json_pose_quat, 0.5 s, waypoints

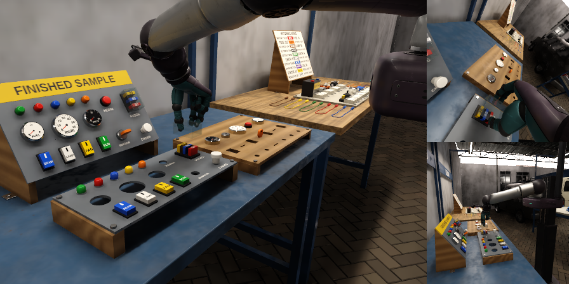R 567 55 99, 1 -1 -100, 0 -100 1, 36, tips 15 21 124, 24 72 125, 7 73 125, -10 43 56, -22 42 51. Base. Camera 58 682 335, 53 -78 -33, -82 -57 4
{"arm": {"position": [0.567, 0.055, 0.099], "rotation": [0.003, 1.000, 0.000, 0.003], "gripper": 0.036, "thumb": [0.015, 0.021, 0.124], "index": [0.024, 0.072, 0.125], "middle": [0.007, 0.073, 0.125], "ring": [-0.010, 0.043, 0.056], "little": [-0.022, 0.042, 0.051]}, "base": [0.000, 0.000, 0.000]}

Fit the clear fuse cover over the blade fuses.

{"arm": {"position": [0.565, 0.058, 0.092], "rotation": [0.002, 1.000, 0.000, 0.002], "gripper": 0.022, "thumb": [0.020, 0.059, 0.109], "index": [0.022, 0.052, 0.119], "middle": [0.006, 0.053, 0.118]}}
